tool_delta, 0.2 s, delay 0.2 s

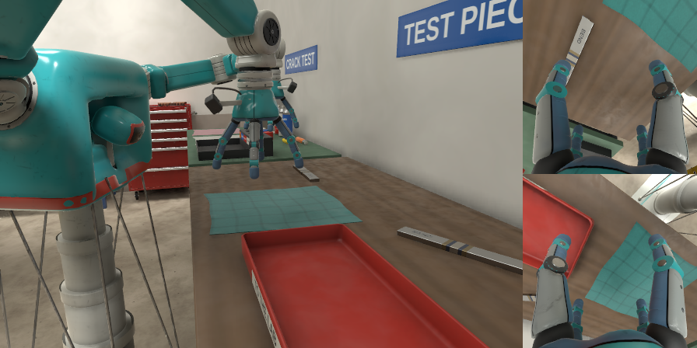R -10 129 630, 0 100 0, 6 0 100, 126, tips 0 -73 123, 72 0 123, 0 72 123, -72 0 123. L 26 108 1070, 0 100 0, -6 0 -100, 126, tips 0 73 123, 73 0 123, 0 -73 123, -73 0 123. Base. Camera 267, -1 23 97, 100 3 0

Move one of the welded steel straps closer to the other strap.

R498502500500500500500 L501497501500500500500 B562497615
